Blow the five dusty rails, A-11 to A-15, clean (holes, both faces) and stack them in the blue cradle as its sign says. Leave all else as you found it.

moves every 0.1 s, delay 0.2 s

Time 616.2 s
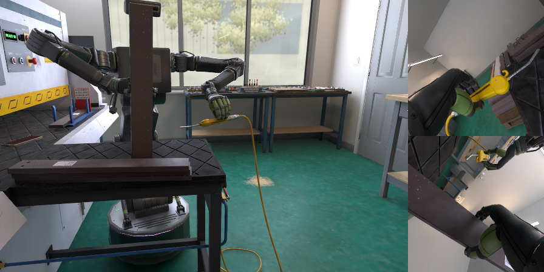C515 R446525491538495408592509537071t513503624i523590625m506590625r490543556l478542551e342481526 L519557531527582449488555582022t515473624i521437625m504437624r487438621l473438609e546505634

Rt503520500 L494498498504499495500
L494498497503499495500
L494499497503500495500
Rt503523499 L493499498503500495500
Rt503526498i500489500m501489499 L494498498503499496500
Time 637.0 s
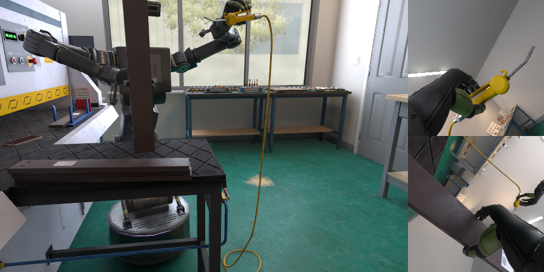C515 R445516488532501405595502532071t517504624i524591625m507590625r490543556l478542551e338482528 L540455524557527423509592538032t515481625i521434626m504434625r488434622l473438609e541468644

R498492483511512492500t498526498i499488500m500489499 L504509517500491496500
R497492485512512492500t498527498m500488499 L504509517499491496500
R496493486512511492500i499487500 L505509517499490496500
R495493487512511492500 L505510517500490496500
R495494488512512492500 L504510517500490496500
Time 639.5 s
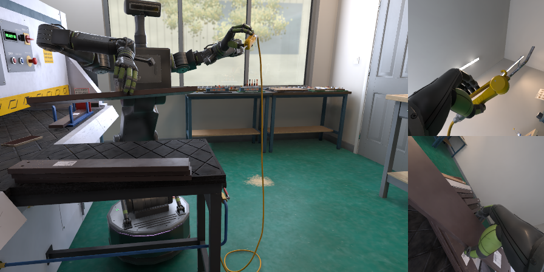C515 R434526484485593467543476413071t514504624i525590625m507590626r490543556l478542551e354477524 L551473552593508465507592539032t515480625i521434626m504434625r488434622l473438609e545479645

R506505528512511492500
R507504528512511493500
R507503526511510494500
R506503523509509494500e510499499
R503502516506507496500t502527498i498487500m500487498
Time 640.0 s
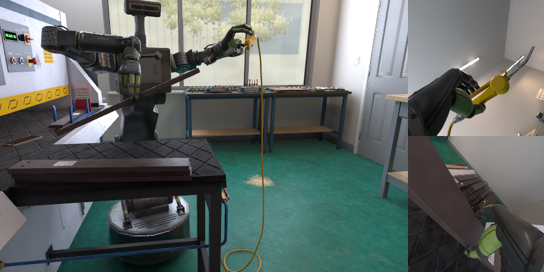C515 R438530499494599491520492402071t513504624i524590625m507590626r490543556l478542551e359479522 L551473552593508465507592539032t515480625i521434626m504434625r488434622l473438609e545479645

R501499510504504498500
R500498505t502528498
hold
hold
hold
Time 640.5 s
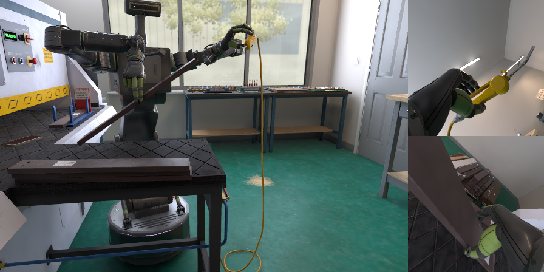C515 R440532505500600500512500401071t514504624i524590625m507590626r490543556l478542551e361479522 L551473552593508465507592539032t515480625i521434626m504434625r488434622l473438609e545479645

hold
hold
hold
hold
R496500501
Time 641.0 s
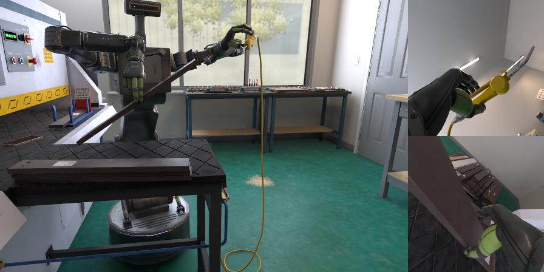C515 R440532505500600500512500401071t514504624i524590625m507590626r490543556l478542551e361479522 L551473552593508465507592539032t515480625i521434626m504434625r488434622l473438609e545479645

R492503501t503528497i499486500
R486508500
R481512500
R476516499
R474518499t501527498i499487500m499487498
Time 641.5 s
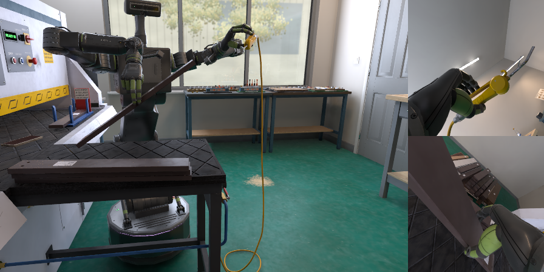C515 R437535505499600500512500401071t515504624i524590625m507590626r490543556l478542551e356481522 L551473552593508465507592539032t515480625i521434626m504434625r488434622l473438609e545479645

R476519499t501525498m499488498
R479519500t501524498i499488500
R487519501m500489498e490508502 L499498502
R494520501501500500500t501523498i499489500e498507500
R502520502t500522499
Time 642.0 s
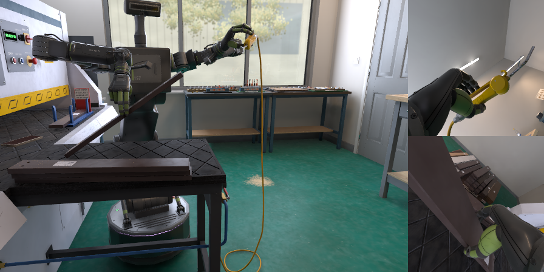C515 R425546504500600500512500401071t515504624i524590625m506590625r490543556l478542551e345488524 L551473552593508465507592539032t515480625i521434626m504434625r488434622l473438609e545479646

R508519502
R511519503m500490499
R511519502
R510519502499500499500t501525499m499489499
R509520502t502526498i499488500m499488499
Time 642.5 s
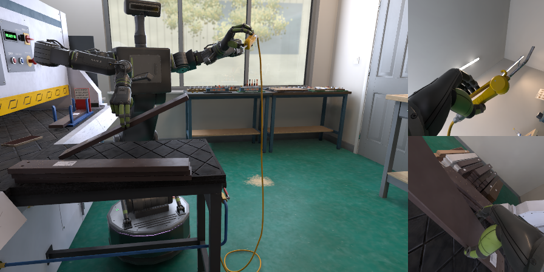C515 R428558505499600501512501401072t514503624i524590625m507590625r490543556l478542551e351493521 L551473552593508465507592539032t515480625i521434626m504434625r488434622l473438609e545479646

R508520503t502527498e514510497
R507520502t502529497i499486500m500487498e513510497
R506520502e512510498
R505521502 Li500505499m500502500
R504521502
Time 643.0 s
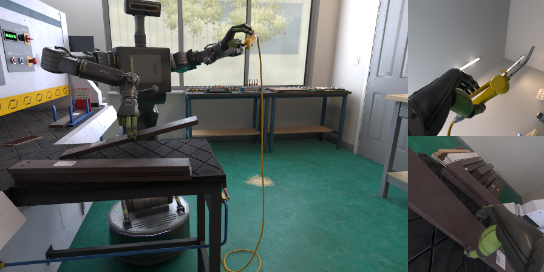C515 R433570506500600500512500401071t514504624i523590625m506590625r490543556l478542551e358500520 L551473552593508465507592539032t515480625i521434626m504434625r488434622l473438609e545479646

R504520501t501527498
R503519501
R501516501t501525498i499487500m500488499
R500512501
R500508501
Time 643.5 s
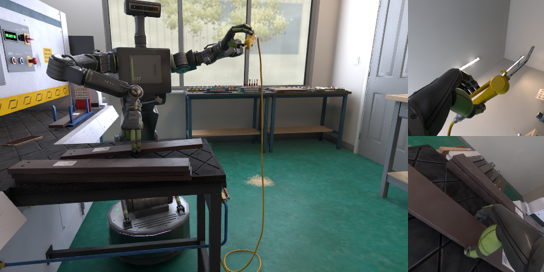C515 R436583506500600500512500401071t514504624i523590625m507590625r490543556l478542551e362507520 L551473552593508465507592539032t515480625i521434626m504433625r488434622l473438609e545479646

R500504501 L498498501
R499503501
hold
Ri500488500
Rm499489499
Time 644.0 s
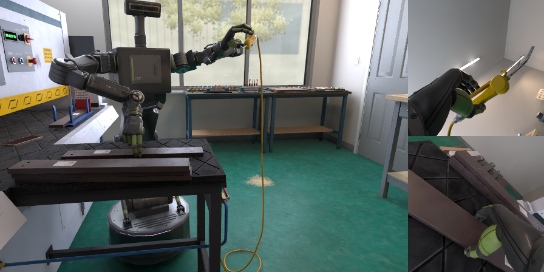C515 R436586506500600499512499401071t514504624i523590625m507590625r490543556l478542551e363509520 L551472553593508465507592539032t515480625i521434626m504433625r488434622l473438609e545479646

Rt501524498
R498503501t501518500i500492501m499492500
Rt500506500i500497500m500497500
Rt500499500i500501500m501501500
Rt500497500i500503500m501503500
Rt500495500i500505500m500505500
Rt501491500i500509500m500510500r500500503l501498502
Rt501494500i500506500m499506500r500499504l500499503
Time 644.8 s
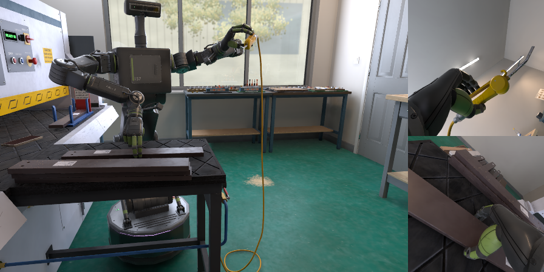C515 R436587506500600500512500401077t514501624i524593625m507592625r490543556l478542551e363509520 L551473552593508465507592539032t515480625i521434626m504433625r488434622l473438609e545479646

Rr500497505l501498506
Rt500501500i500499500r500498506l500499505
R497499499l500499502
R495499499500501500500r500501503l500500502e499496500
R493499499500502500500r500500502
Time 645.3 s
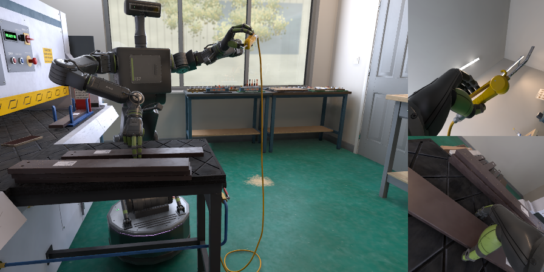C515 R436587506500600500512500401090t515494624i524599625m506599625r490540563l478539557e362509520 L551473552593508465507592539032t515480625i521434626m504433625r488434622l473438609e545479646

R493498498500502500500r500500502
R493500499l501500501
R495499499500501500500
R497499500l500500501
hold
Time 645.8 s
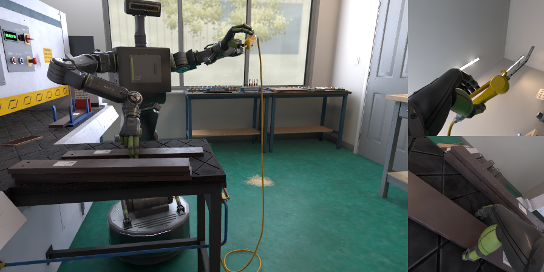C515 R433587505500600500509500400089t515495624i524599625m506599625r490540566l479539559e361508520 L551473552593508465507592539032t515480625i521434626m504433625r488434622l473438609e545479645

Rt500507500i500493500m500493500
Rt500505501i500497501m500497501
Rt501516501i500492501m500492500r500500498l501500499
Rt501500500i500495500r500499500l501500500
Rt500498500i500492500m500495500r500500501
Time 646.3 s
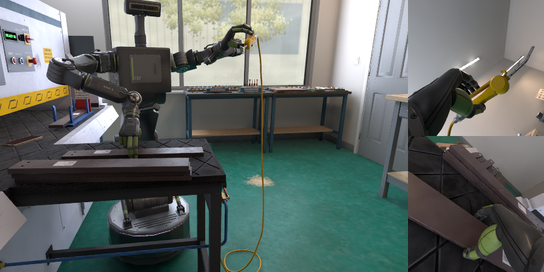C515 R433587505500600500509500400079t515500625i524594626m506595625r490540566l478539559e360508520 L551473552593508465507592539032t515480625i521434626m504433625r488434622l473438609e545479645

Rt500503500i500501500r500500501
Rt500520500i499495501m500491500r500501498l500500498
Rt501535497i499488500m500485498r500500497
Rt502537496i499484500m500482497r500500497l500500497
Rt502536495i499483499m500480496r500500497
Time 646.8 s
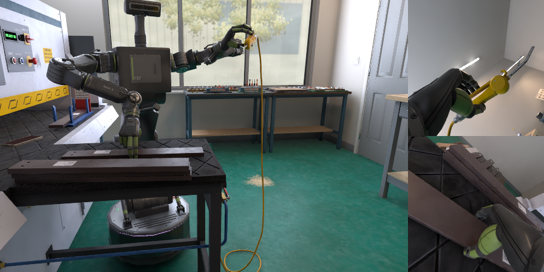C515 R433587505500600500509500400072t515504625i523590626m506590625r490540564l479539558e360508520 L551473552593508465507592539032t515480625i521434626m504433625r488434622l473438609e545479645

Ri499482499m500479496r500500497l501501498
Rt502536495r500500497l501501498
Rm499480497r500500497l500501498
R499498501
R499495501i499483500r500501497l500500498
R499491500
R499483500l500501498
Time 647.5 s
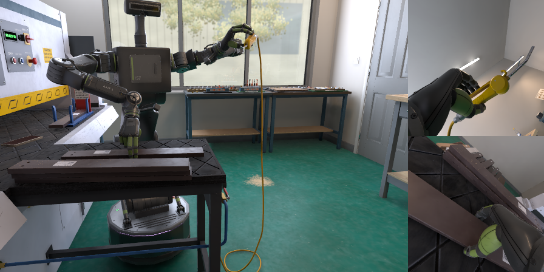C515 R433587505500600500509500400071t515504625i523590626m506590625r490540559l479541554e360508520 L551473552593508465507592539032t515480625i521434626m504433625r488434622l473438609e545479645

R499476500r499501498
R500467500
R501461501e496478499
R503457500r500502499l500500499e498476500
R504454500500499500500e500476501
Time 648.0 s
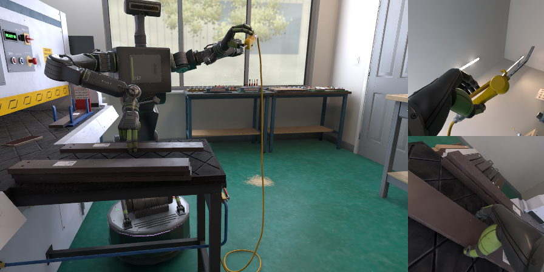C515 R433576505500600500509500400071t515504625i523590626m506590625r490542556l478542552e358501520 L551473552593508465507592539032t515480625i521434626m504433625r488434622l473438609e545479646

R506450500e498475501
R506449500e501475502
R506448499e501476502
R505450500500499500500e502477503
R505453500e503476504
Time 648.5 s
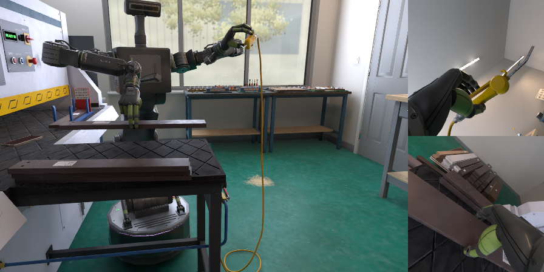C515 R436551505500600500510500400071t515504625i523590626m506590625r490543556l478542551e358488521 L551473552593508465507592539032t515480625i521434626m504433625r488434622l473438609e545479646

R504461500500499500500
R503471500
R502481501
R500491501
R499495500
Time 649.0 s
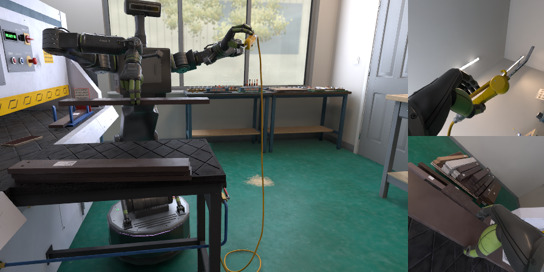C515 R438532504500600500511500401071t515504625i523590626m506590625r490543556l478542551e359480522 L551473552593508465507592539032t515480625i521434626m504433625r488434622l473438609e545479646

hold
hold
hold
B499500496
B496499490
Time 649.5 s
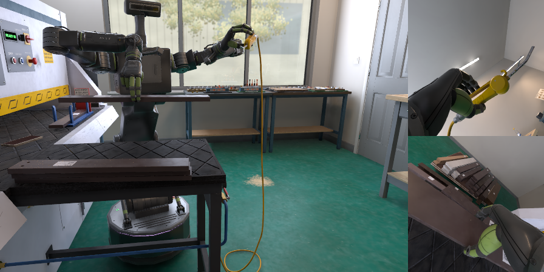C515 R439531504500600500511500401071t515504625i523590626m506590625r490543556l478542551e359480522 L551473552593508465507592539032t515480625i521434626m504433625r488434622l473438609e545479646

B493498483
B491497476
B489496469
Rt500536495m500480497 B486496463
B483495457
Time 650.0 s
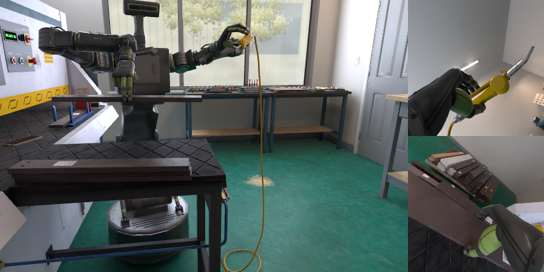C515 R427531506500600500504500400071t515504625i523590626m506590625r490543556l478542551e348480529 L542473546591508459510592539032t515480625i521434626m504433625r488434622l473438609e543479639

B481495451
B479495445
B477494440
B475493434
B474493430
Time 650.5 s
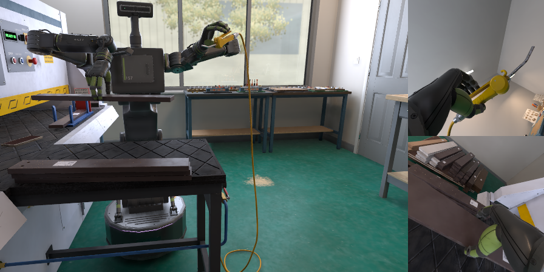C515 R396531514500600500485500401071t514504625i524590626m506590625r490543556l478542551e323480553 L517473531581508442517592536032t515480625i521434626m504433625r488434622l473438609e535479623

B472493426
B471493424
Rt503536495 B470493421
B469493419
B468492416
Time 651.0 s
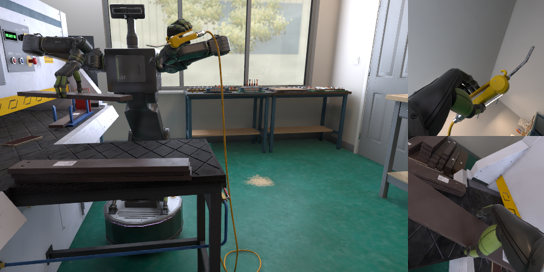C515 R354531537500600500458500409071t514504625i524590626m506590625r490543556l478542551e295480594 L476473520562508422526592530032t515480625i521434626m504433625r488434622l473438609e519479603

B467492415
B467492415
B468493415
B468493416
B469492418
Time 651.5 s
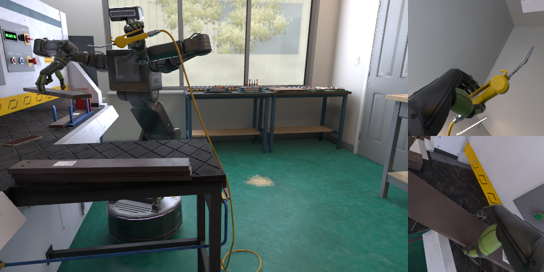C515 R317531576500600500432500427071t515504625i524590626m506590625r490543556l478542551e279480648 L427472521534508406534592520032t515480625i521434626m504433625r488434622l473438609e494479586

B469492420
B470493421
B471493424
B473493428
B474493432
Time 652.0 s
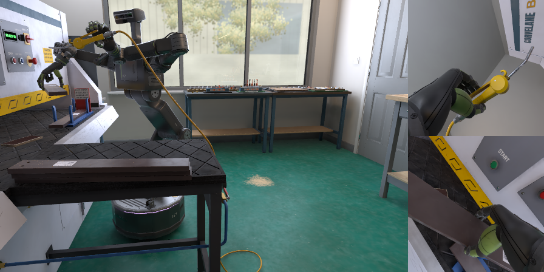C515 R295531621500600500413500451071t515504625i524590626m506590625r490543556l478542551e280480701 L384472536505508400539592509032t515480625i521434626m504433625r488434622l473438609e467479578

B476494436
B478494441
B480495447
B482495453
B484496459
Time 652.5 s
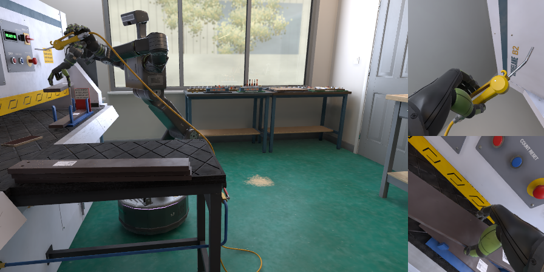C515 R288531659500600500404500472071t515504625i524590626m506590625r490543556l478542551e292480741 L354472556482508402540592500032t515480625i521434626m504433625r488434622l473438609e445479578

B487496465
B490497472
B492498479
B494498486
B497499493
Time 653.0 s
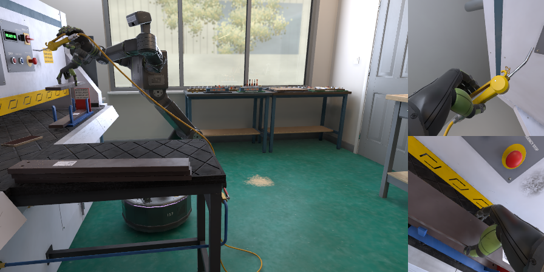C515 R288531679500600500401500484071t515504625i524590626m506590625r490543556l478542551e302480760 L341472569470508405540592495032t515480625i521434626m504433625r488434622l473438609e434479580

hold
hold
hold
hold
hold
